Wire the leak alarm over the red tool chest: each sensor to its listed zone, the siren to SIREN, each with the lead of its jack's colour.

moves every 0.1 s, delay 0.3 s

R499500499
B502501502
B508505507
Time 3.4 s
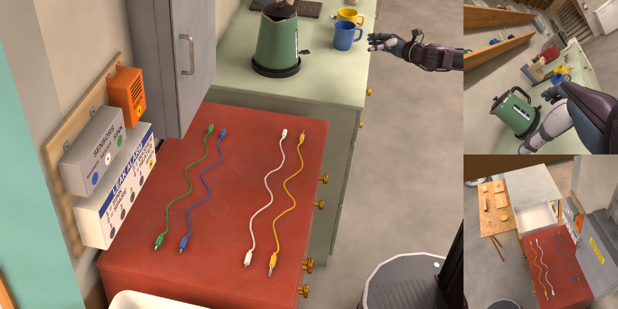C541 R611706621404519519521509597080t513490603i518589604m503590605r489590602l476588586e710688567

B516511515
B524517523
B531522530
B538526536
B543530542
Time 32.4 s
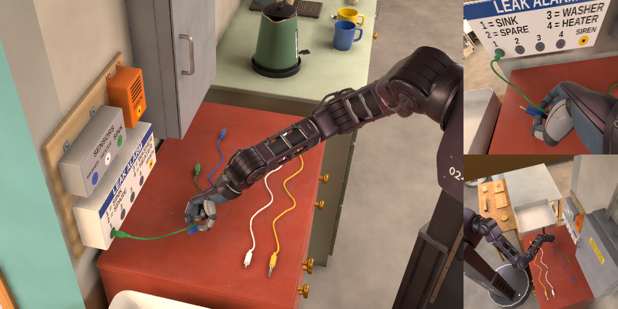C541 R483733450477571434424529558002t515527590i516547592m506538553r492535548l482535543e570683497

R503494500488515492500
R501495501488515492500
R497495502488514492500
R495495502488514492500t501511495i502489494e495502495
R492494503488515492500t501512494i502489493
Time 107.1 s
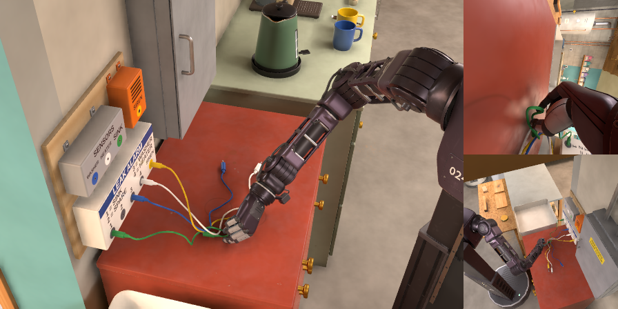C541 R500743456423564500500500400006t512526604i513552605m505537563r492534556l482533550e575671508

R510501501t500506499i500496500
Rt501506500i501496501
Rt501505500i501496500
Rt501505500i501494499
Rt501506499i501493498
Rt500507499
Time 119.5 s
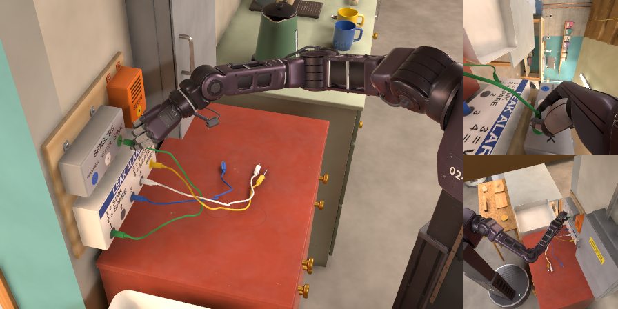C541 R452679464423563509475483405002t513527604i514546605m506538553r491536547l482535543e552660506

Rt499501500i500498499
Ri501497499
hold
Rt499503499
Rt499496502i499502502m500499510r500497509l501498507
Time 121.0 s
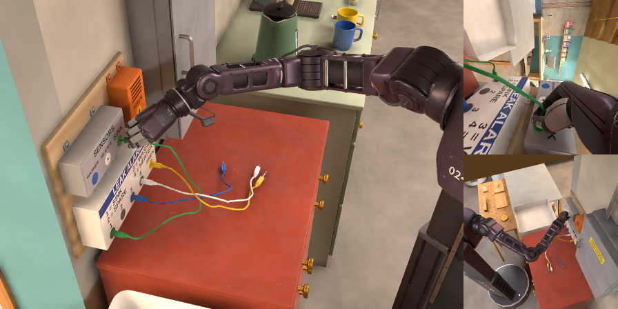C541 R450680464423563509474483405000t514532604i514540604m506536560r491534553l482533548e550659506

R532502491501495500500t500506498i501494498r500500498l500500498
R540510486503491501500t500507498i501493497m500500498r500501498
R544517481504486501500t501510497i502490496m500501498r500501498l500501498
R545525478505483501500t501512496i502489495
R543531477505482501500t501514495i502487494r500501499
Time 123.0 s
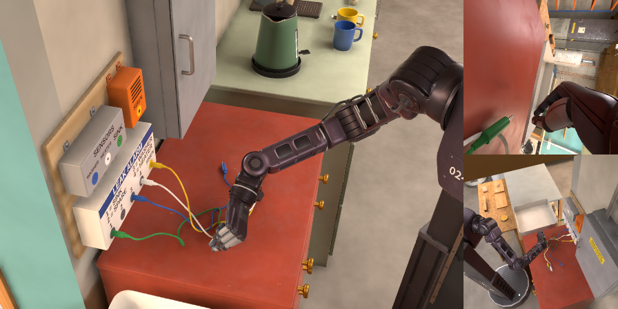C541 R494736441425560471536500407000t512532604i514544605m506537562r492534555l482532550e576687494

Rt502515494i503483493m500500497l501500498
Rt501506499i501494498r500500497
Rt501503499i500497499m500500497l501500498
Rr500500498
R500495499t501501499i500501500m500500499
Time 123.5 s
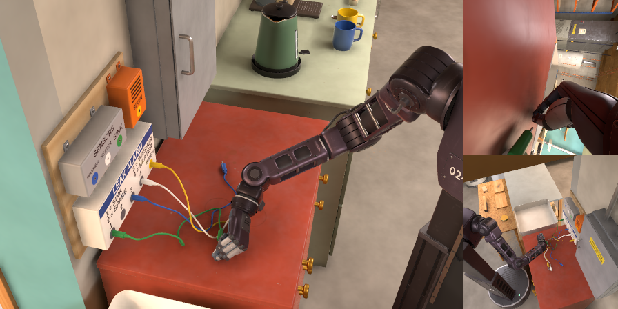C541 R495743440426560471536499407000t512535604i515541605m506537561r492534554l482533549e576690490

R501488499t501493500i499510501m500500502r500500501l500500501
R501477499t500486500i498517501m500500504
R501468499t500486500i498519501
R503460498i499512499r500500502l500500502
R505455497
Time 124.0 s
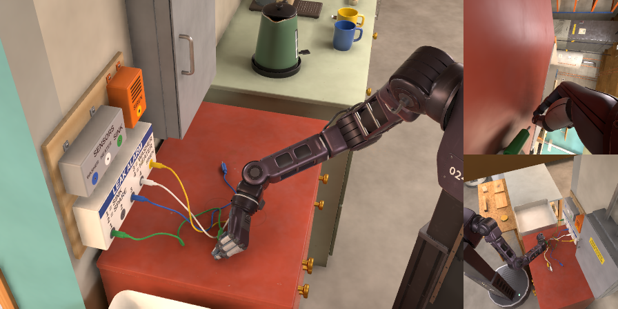C541 R495741440426560471536500407000t512532604i515543605m506537558r492534552l483533547e577689491

R506458497t501499500
R505465497t501501500i500500499l500500501
R503479498
R501491498
hold
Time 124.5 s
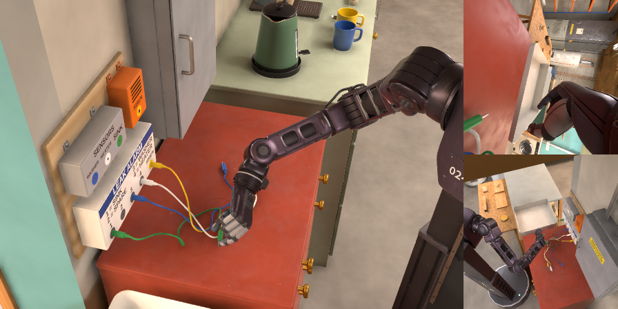C541 R497722440426561471536500407018t512518604i513560606m506537562r492534555l482533549e578680501

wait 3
R500500499
hold
hold
Rt500499500
Rt500494501i499506501
Rt500485502i499517502
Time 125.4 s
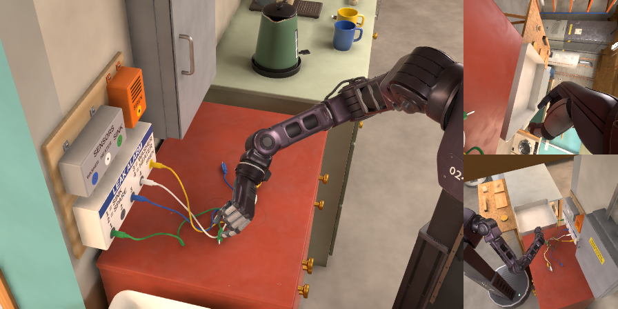C541 R497717440426560471536499407016t513519604i513560605m506537562r492534555l482533550e578678503

Rt500476500i500525500
Rt500476498i500522497
hold
hold
hold
hold
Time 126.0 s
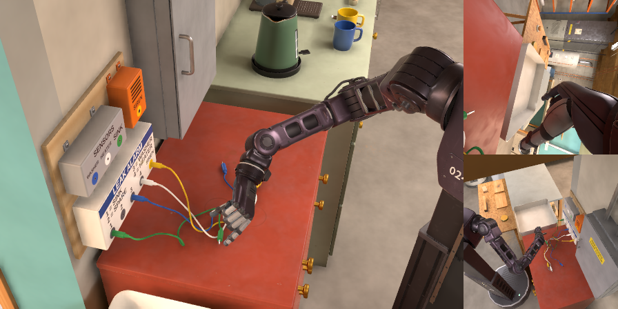C541 R497717440426560471536500407055t512494605i512586605m506537562r492534555l482533550e578678503

R501496499499502498500t500507500i500493501
R502493499497505496500t500513497i500488497e501495504
R503494500494508494500t500515490i500488493e504497503
R504498500492511491500t500513487i500488487
R505500500491513490500t501511490i501490490
R505501500491514489500t501511495i501490494
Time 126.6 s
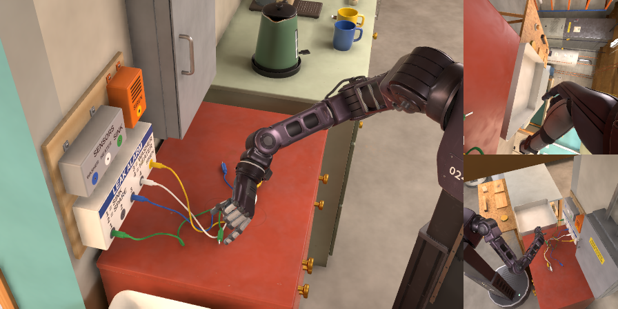C541 R498716440426562472533497406050t513497603i512581605m506537562r492534555l482533550e578677504

R505502501491514489500t501509499i501493499
R504502501491514489500t500504499i500496499
R504502501490514489500t500502500i500496500
R505502501490513489500
R505502501491513489500
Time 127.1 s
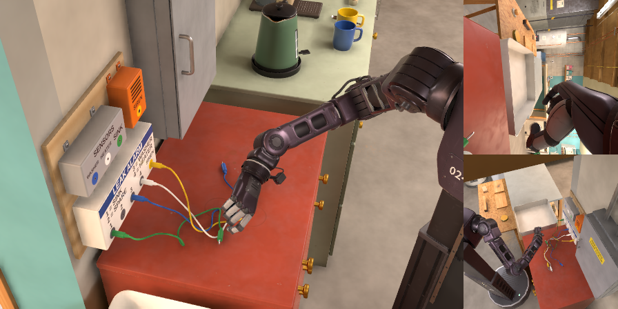C541 R500716441432570478510479403022t514516591i513564592m506537562r492534555l482533550e583678504

R504502500491514489500t500499500i500499500
R504502500491514489500t500503499i501494498m500500499r500500499l500500499
R504502501490514489500t500501500i500499500m500500501r500500501l500501500
R504502502490514489500t500503499i500497499m500499500r499500500
R504503501491514489500t501500500i499503501m500500501r500500501l500500501
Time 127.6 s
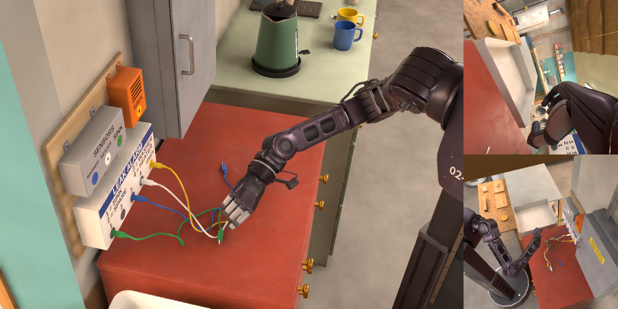C541 R502717442442579480482464408018t514518591i514560592m506537562r492534555l482533550e588679503

R503503501491514489500
R502503502491514489500t500499500
R502504504491514489500i500501500
R501504504491514489500
R501504504491513489500
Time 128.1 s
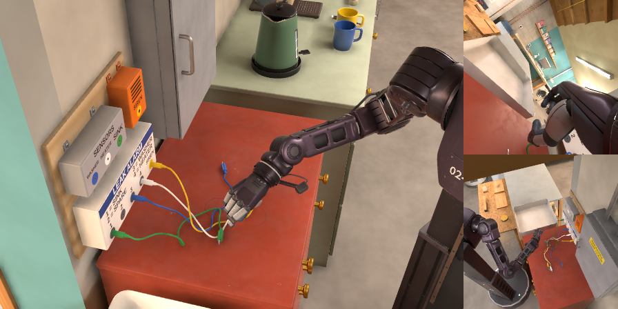C541 R505719443453586479453456423016t514520590i514559591m506537562r492534556l482533550e594684498

R500504505491513490500
R499505506491514489500
R498506506490514489500
R497506506490514489500e501507488
R496506508491514489500e499504494
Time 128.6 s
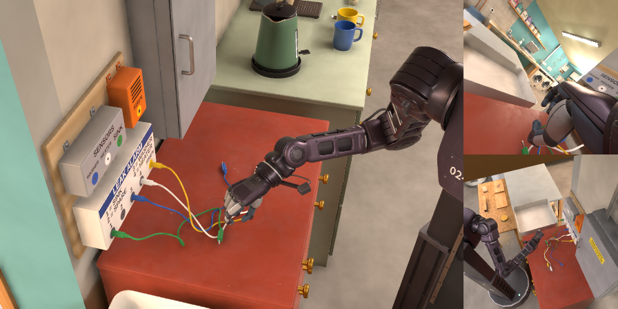C541 R505721446465590475429457444016t514519590i514560591m506537562r492534556l482533550e600690490

R495506509491514489500e497504495
R494507510491514489500e495503497
R493508510491514489500e494502499
R492508511491513489500e492502498
R492508511491514489500e492505493
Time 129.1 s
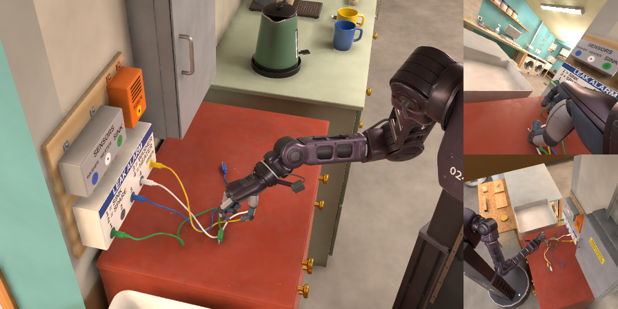C541 R504724450475591467411465470016t514519590i514560591m506537562r492534556l482533550e600693484

R492509512491514489500
R492510511491514489500
R492510510491513490500
R492510509492512490500
R493512507493511491500
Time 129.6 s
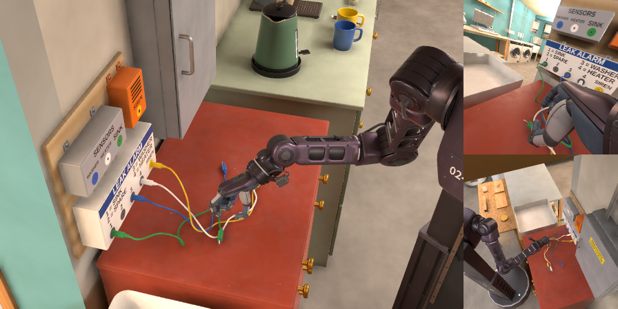C541 R500728456484589457402481497016t514519590i514560591m506537562r492534556l482533550e597695482

R494515503495509493500
R496518499496506495500e494503495
R498518496e496500500
R500515495e498499503
R500509496e499499502
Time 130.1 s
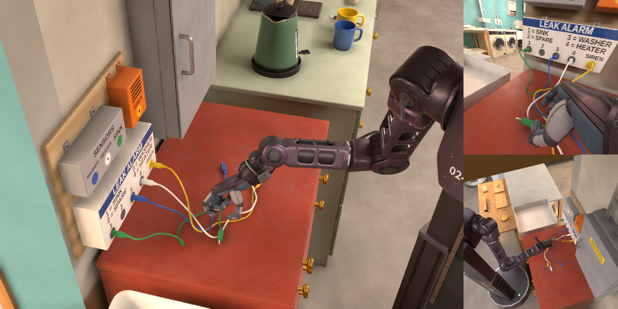C541 R497734460488584448402498518016t514519590i514560591m506537562r492534556l482533550e592697478

Re500499501
hold
hold
hold
R501505496500501500500t501505500i501495500
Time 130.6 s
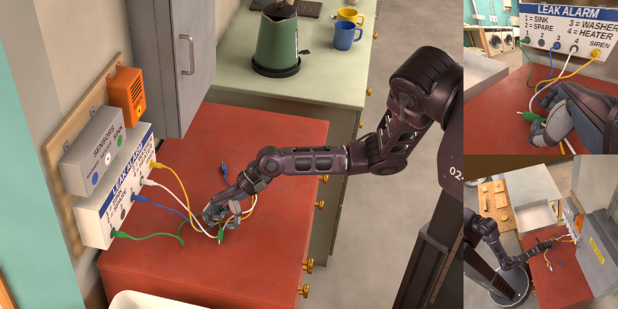C541 R496741459489584446402500521016t514519590i514560591m506537562r492534556l482533550e591697478

R501511493
R500513493i500495500
R500510495i500495500
R500506498i500495500
Rt500501500i501495500
Rt500503500i501495500
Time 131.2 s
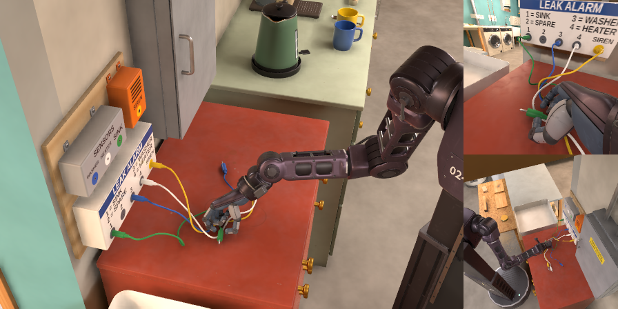C541 R496744457488584446402500522010t515524590i515555592m506537562r492534556l482533550e591698476

R501500499501500500500t500504500i501495500
Ri501495500
R501500499500500500500t500502499i500496498l500500499
Rt501510495i502489493m500500498r500500498l500500498
R500499499t502517491i503483488m500500497
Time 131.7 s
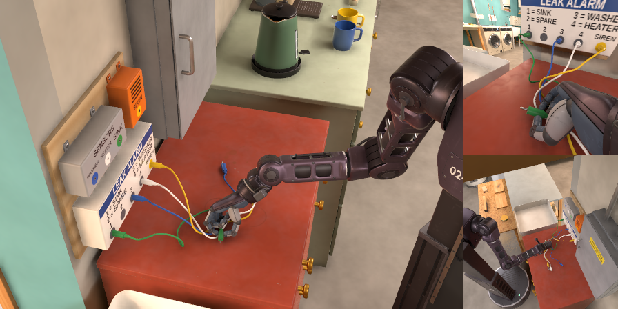C541 R496745457488584447402500522005t515526590i515550592m506537562r492534556l482533550e590698476

R500491498t502518490i503482488r500500497l501500498
R500482498499501500500m500500497l501501498
R501475498497504498500r500500498e503497507
R502472498494508495500t502519490m500500497r500500498l500500498e502496509
R503474498491511493500r500500498l500500498e502498504
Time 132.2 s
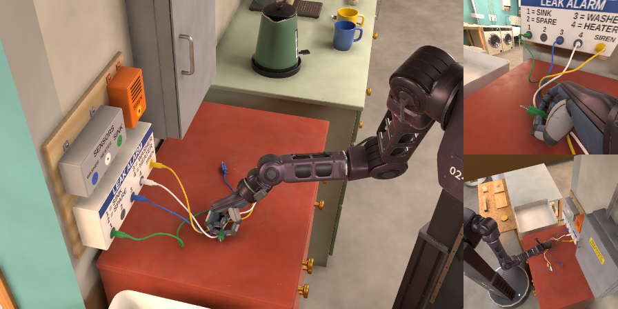C541 R496744457488584447402500522002t515527590i517547591m506537560r492534554l482533548e591698476

R503479497489513492500e502499502
R503483497488514491500t503518489m500500498r499500498l500500498e501499502
R503484497488514491500e500500501
R503485497488514491500e500499503
R504486496489514491500m500500498r500501498l500501499e500499503
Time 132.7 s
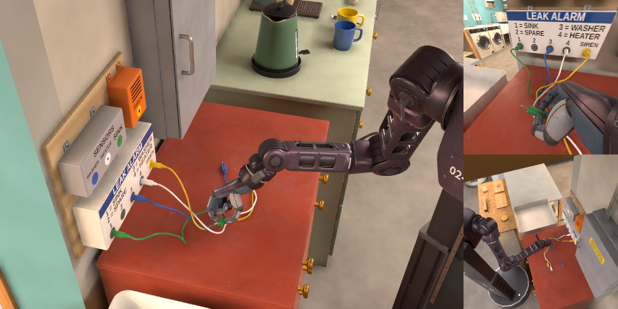C541 R497733456487580441406509532001t514528591i516547592m506537557r492534551l482534546e592697478

R503486497489514491500e499499503
R502486497488514491500e498498505
R500485497488514492500e496499503
R499485498488514491500e494497505
R496484498488514491500e491495511
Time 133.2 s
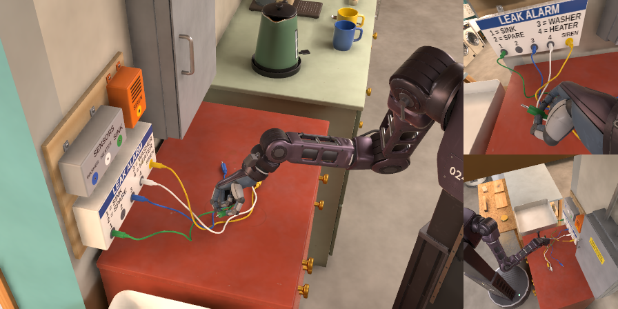C541 R499724455482568428421534551001t515528590i516547592m506537554r492534548l482534544e593697479

R494483499489514491500e488491518
R492482500489514491500e485489521
R490481500488514491500e483486522
R488481500488514491500e480485522
R485480501488514491500e477483522
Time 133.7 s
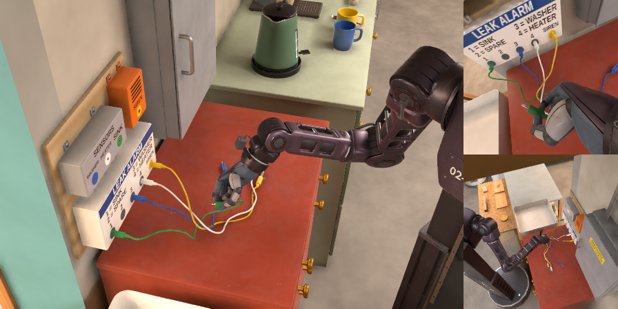C541 R497716454473555421442556559001t515528590i516547592m506537553r492534548l482535543e589695483

R482479502489514491500e475482521
R480478502489514491500e473479520
R478477502488514492500e472477520
R476476503488515491500e471474519
R475476504489515491500e470472517
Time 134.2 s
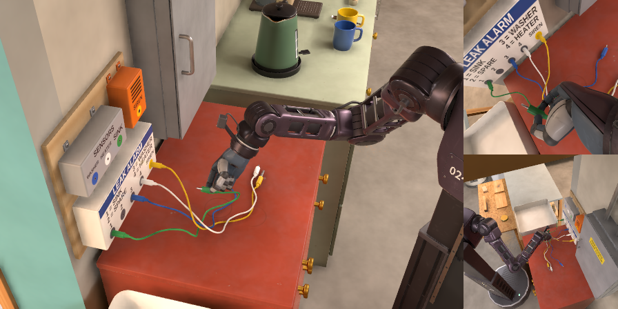C541 R490706455461544419466575557001t515528590i516547592m506537553r492534548l482535543e579687494

R474475504489514491500e470470515
R474476504488514492500e471469514
R474475503488514492500e472467512
R476476503489514492500e474466510
R476477503490513492500e476471505
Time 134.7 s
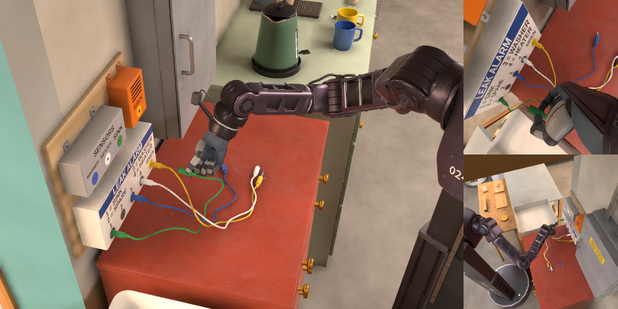C541 R478694457448536422492588546001t515528590i516547592m506537553r492534548l482535543e564674502

R476480503491512493500e477479499
R475483503492510494500
R476489504495506496500
R477494505497503498500
R481497504
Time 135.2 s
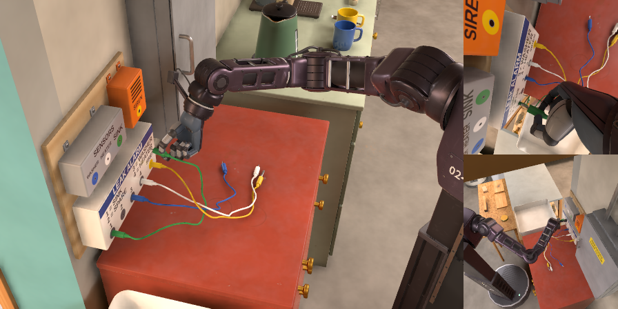C541 R464683459435530430514595528001t515528590i516547592m506537553r492534548l482535543e551660506

R486498503t501518489i504482487m500501499r500501499l500501499
hold
R499499500
hold
hold
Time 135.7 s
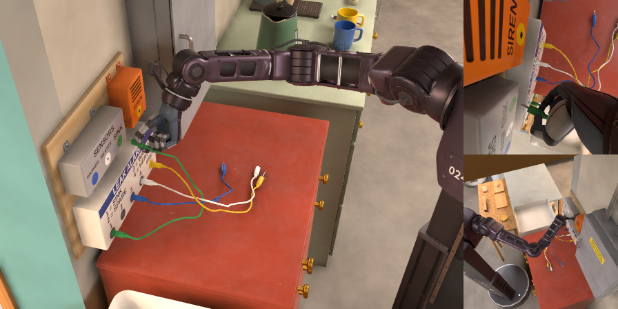C541 R453680462432529432519596521001t515528590i516547592m506537553r492535547l482535543e543654503

hold
hold
hold
R500500499500498500500
R499500500500495499500
R499500501500492499500
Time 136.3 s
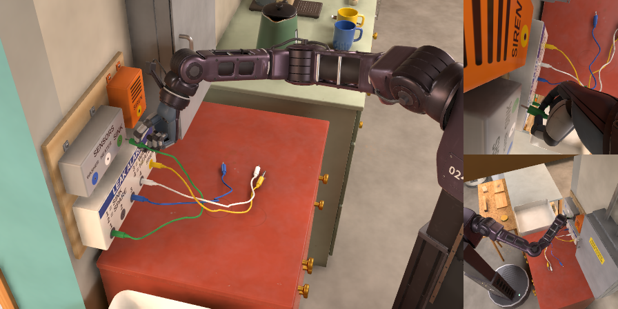C541 R453680462432529432519596522002t514528590i516547592m506538552r492535547l482535543e543654503

R498500501500490499500
R498500500500490499500e492489498
R498500500500491499500
R500500500500493499500e493487500
R500499500500495499500
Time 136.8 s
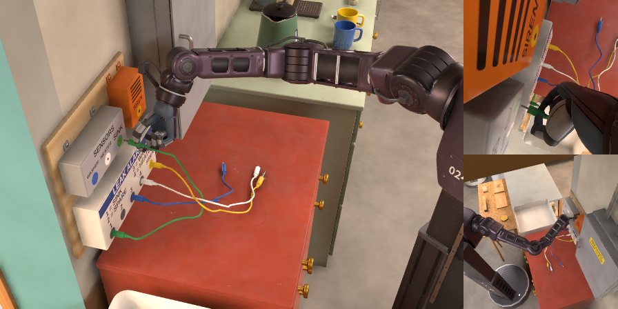C541 R452680462441529425518596524002t514528590i516547592m506538552r492535547l482535543e541652502

R498499500500497500500
R496499501
R496499501
R496499501
R496498500
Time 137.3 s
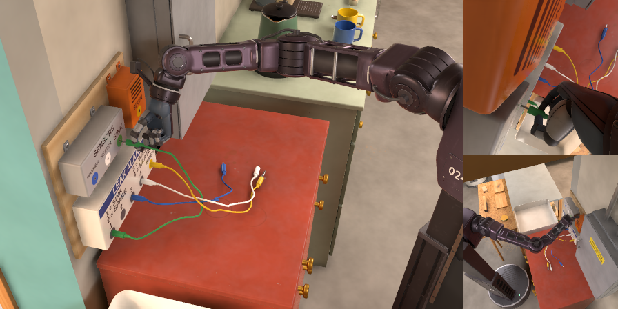C541 R451680463449530419516595525002t514528590i516547592m506538552r492535547l482535543e538647502

R496499500
R495499500
R494499500
hold
R498498499
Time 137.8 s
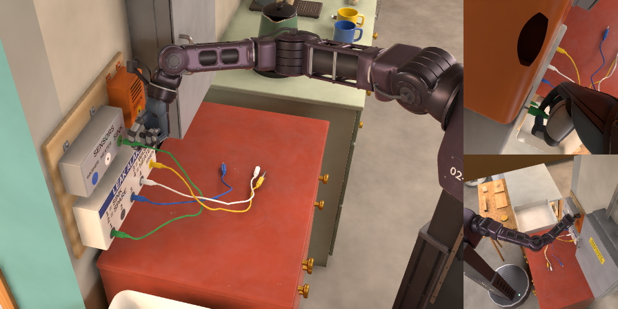C541 R450680463449530419516595525001t513528590i515547592m506538552r492535547l482535543e536646500

hold
hold
hold
hold
R500499499t502509496i502490494e500497501
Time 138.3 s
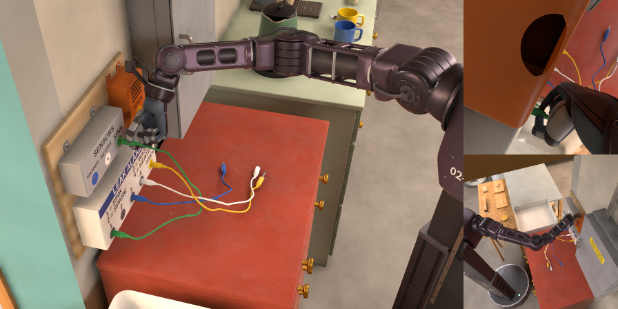C541 R449680463449530419516595525001t513528590i515547592m506538552r492535547l482535543e535645500

R501500499t499500500i500499500e501496502
Rt500498500i500502500e501498501
R501499498500501500500t500496500i499504500
R503499497500503500500t501493500i499508499m500499502r500500501l500500501
R505499497500506500500t501494500i499508499m500499505r500499505l501498503
R507500496501508501500t501499500i499505499r500499504l501498505
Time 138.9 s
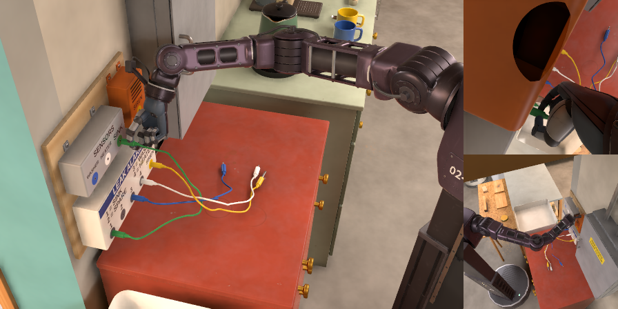C541 R449680464449530420516595525004t513527591i515549593m506538552r492535547l482535543e535644500

R508500496501510501500i500501500m500500505l500499503
R508500497501509501500i500499500m499500505r500500502l500498503
R507499497500508501500r500500503l500499502
R505499497500507501500m500500503r500500503l501499502
R504499497500505501500r500500504
